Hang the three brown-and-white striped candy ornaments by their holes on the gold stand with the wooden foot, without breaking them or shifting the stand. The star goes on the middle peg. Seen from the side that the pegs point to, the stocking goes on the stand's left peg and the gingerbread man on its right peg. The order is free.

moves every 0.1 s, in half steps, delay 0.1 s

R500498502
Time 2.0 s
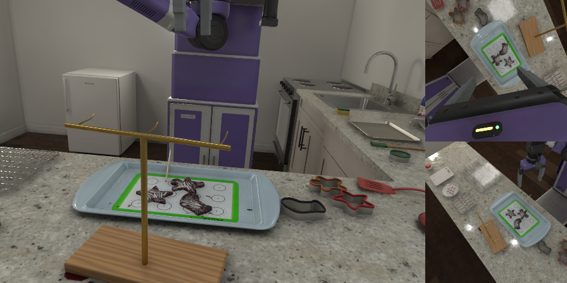C519 R488500443505600493456496410110e419462492

R502498502
R510502502502496498500
R522510505504492494500e502500496
R534518507506488488500e502498500
R546524512511484482500e502500498
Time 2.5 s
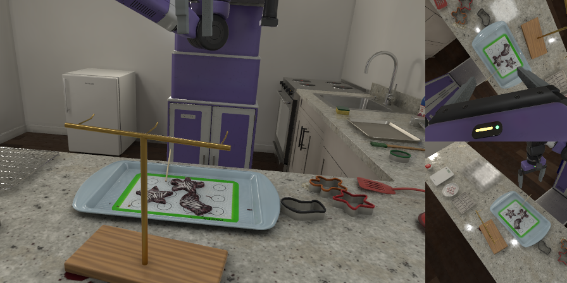C519 R491501444507600495459499409110e419462491

R559530516513480478500e502504492
R569532519515478473500e502504490
R579534523515478467500e504504490
R587532523515478463500e504506490
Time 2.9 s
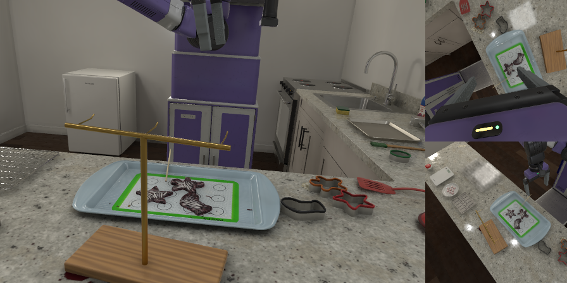C519 R503508447523597507473513405110e420462490

R591528521514482458500e506506488
R595524516514486454500e504508488
R596522508512492450500e504508488
R590518495510500450500e502508490
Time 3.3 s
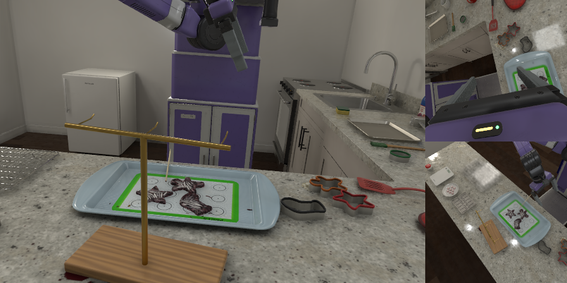C519 R522515451548585522493529404110e422463487

R583516479506510452500e502508490
R571522463502518456500e502510490
R558530444497526462500e502508490
R541540429495534468500e502506492
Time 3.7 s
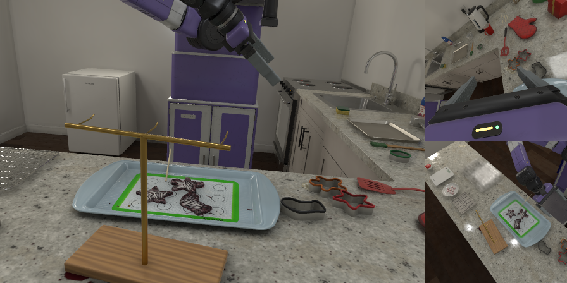C519 R539519448572565523499534406110e423465484

R519552419493540478500e504504492
R495568412492544490500e502506494
R471584411490546500500e504506492
R451596414490546508500e502504494
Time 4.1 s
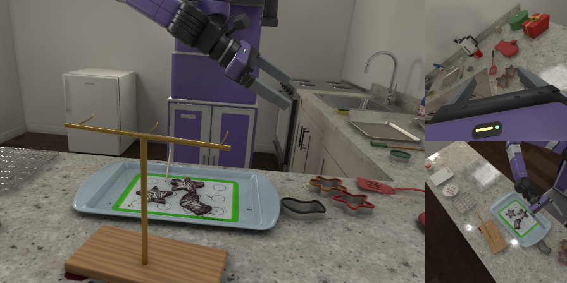C519 R545532429587549497479532408110e424466481

R433602425491544516500e502506494
R418606439493542524500e504502494
R410604455495538530500
R405600470499532532500
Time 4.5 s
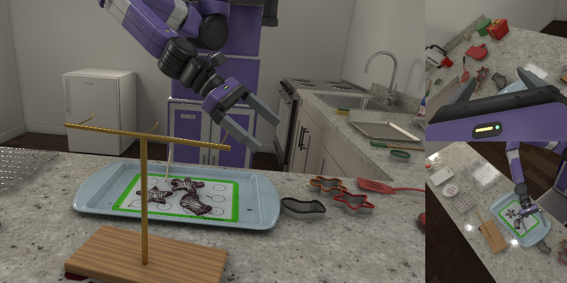C519 R532554413576556467448523418110e425468480

R407588482501526530500e506498494
R412576493501522530500e504498496
R422562499501518528500e504498496
R438546504501512522500e504496496
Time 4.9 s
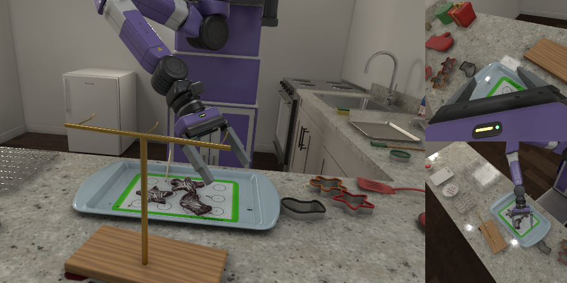C519 R511574408554570453428508431110e425468479

R456532506503508516500e504496496
R474516505e506496496
R490504502500502504500e504496498
Re502498498
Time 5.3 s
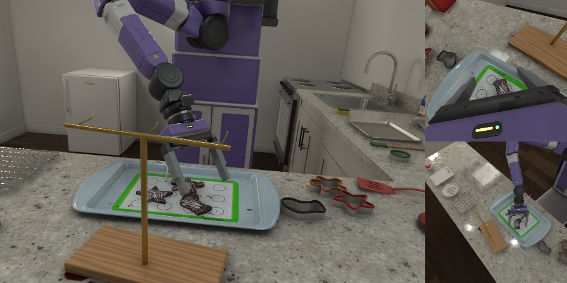C519 R501582409542577451424501436110e426468479

hold
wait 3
R502496502
hold
R502496502
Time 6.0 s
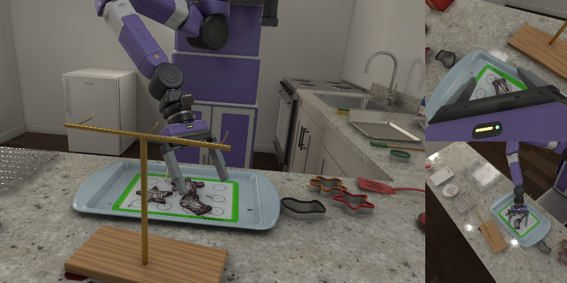C519 R501582409541577451423500436110e426468478

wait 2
R500496502500500500460
R500496502500500500460
R500498500500500500460
R500498500500500500476
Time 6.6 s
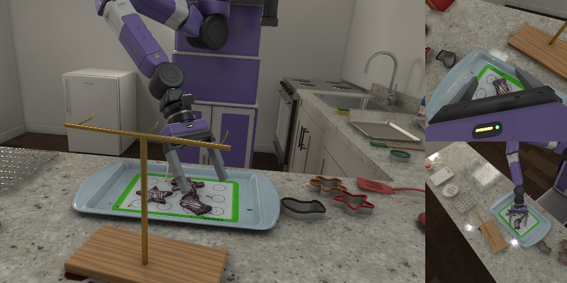C519 R501582409541577451423500436089e426468479

hold
hold
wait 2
R502520500
R504542498
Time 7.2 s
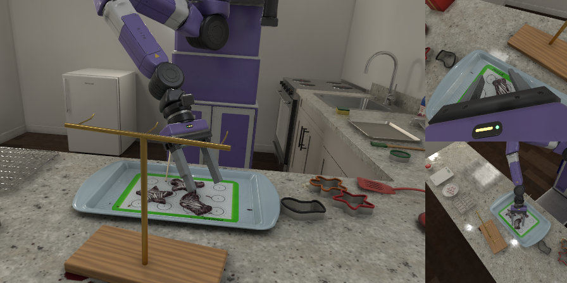C519 R501582409541577451423500436065e426468479

R506552496
R504550496
R502540500
R500526502
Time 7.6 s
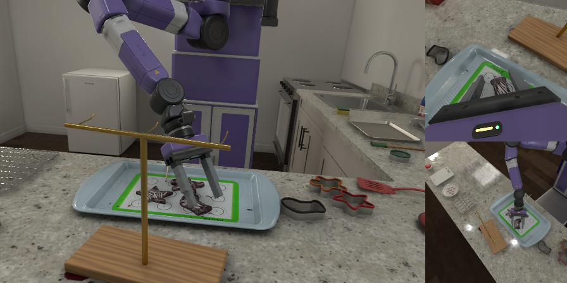C519 R502592408541577451423500436065e425479476

R500512502
hold
hold
R500496500500500500490
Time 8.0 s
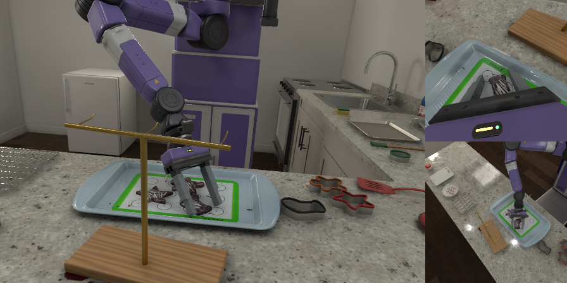C519 R502596408541577451423500436065e424483475

R500496500500500500490
R502498500500500500476
R502498502
hold
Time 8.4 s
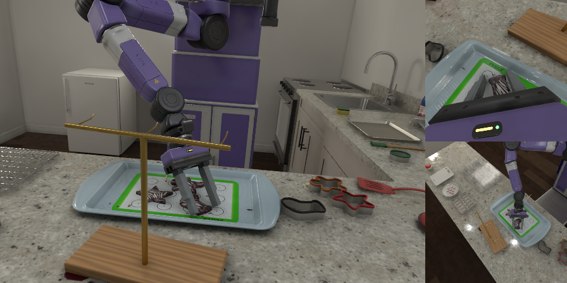C519 R502596408541577451423500436054e424483475

hold
hold
R500496500500500500494
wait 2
R500498502
R500494502
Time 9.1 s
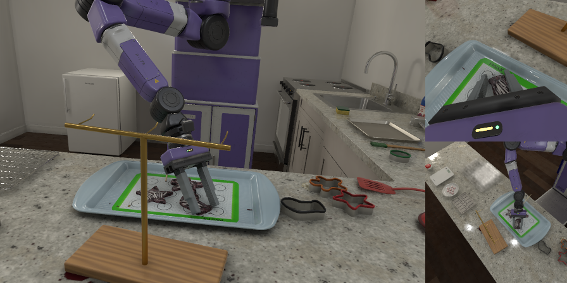C519 R502596408541577451423500436045e424482475

R502474500500502500500
R504446496498506500500
R508414490494514502500e501444516
R515390483488522502500e501448520
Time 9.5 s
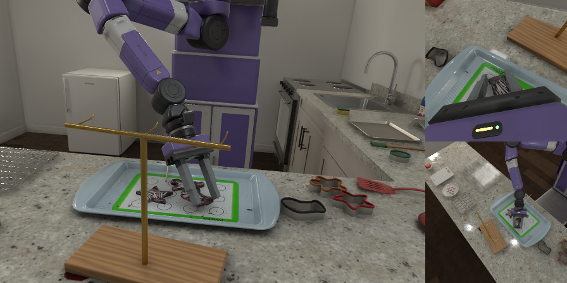C519 R502588407539576449421499439045e425478476

R525380471484526501500e499466516
R531380461482528501500e500488506
R534384451482528501500e506506490
R534388443482528499500e515516477
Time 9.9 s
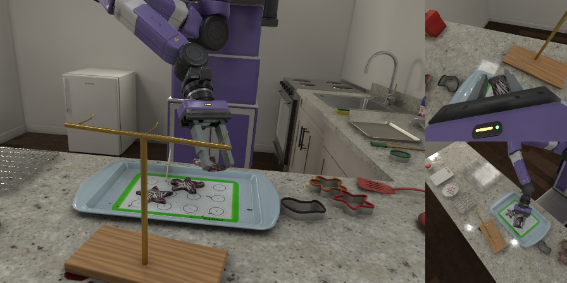C519 R508563400527570434411492456045e425469479

R533396433480530497500e529520461
R529406423478532499500e544510450
R517424421480528499500e550504452
R507446428482522497500e539504463
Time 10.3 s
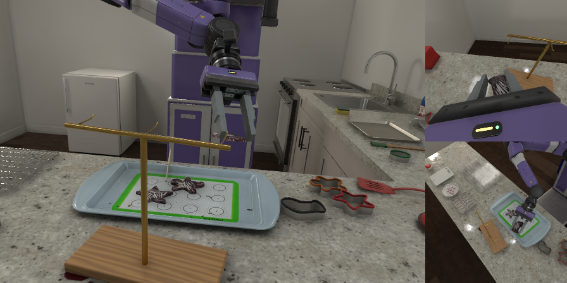C519 R514542385511560420403488478045e431472471

R498468446486514497500
R495482466492508500500
R497490484
hold
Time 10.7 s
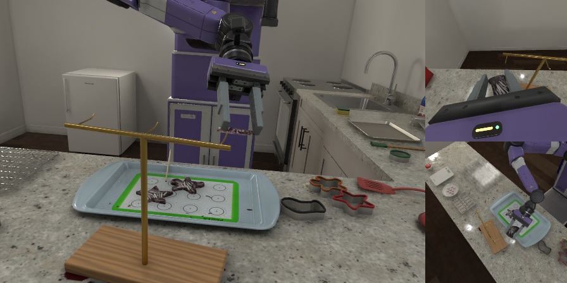C519 R514536374504553415401488488045e438472465

hold
R500498502
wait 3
R500496498488500504500
R498492494476500507500
